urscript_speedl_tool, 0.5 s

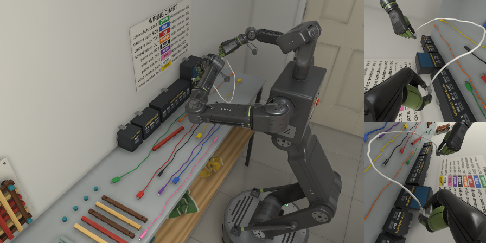R 227 838 1697, -43 72 54, -77 1 -64, 3, tips 18 35 123, 17 61 125, 7 45 62, -10 43 56, -22 42 51. L 67 834 1432, -64 74 19, -28 0 -96, 4, tips 16 -33 124, 16 -59 125, 7 -45 63, -10 -43 56, -22 -42 51. Base. Camera 1911, -1 62 78, 100 1 0

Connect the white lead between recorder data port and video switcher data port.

speedl(in_tool([0.024, -0.046, 0.090, -0.34, -0.15, -0.31]), a=5) # right
rq_move(255) # right
set_thumb([-0.005, -0.029, 0.016]) # right
set_index([-0.004, 0.027, 0.014]) # right
set_middle([0.000, 0.000, 0.000]) # right
set_ring([0.000, 0.000, 0.000]) # right
set_little([-0.001, 0.000, -0.002]) # right
speedl(in_tool([0.063, -0.135, 0.065, 0.30, -0.11, 0.30]), a=5) # left
rq_move(255) # left
set_thumb([0.002, -0.020, -0.010]) # left
set_index([0.003, 0.022, -0.012]) # left
set_middle([0.000, 0.000, 0.000]) # left
set_ring([0.000, 0.000, 0.000]) # left
set_little([0.000, 0.000, 0.000]) # left
set_base([0.000, 0.000, 0.000])
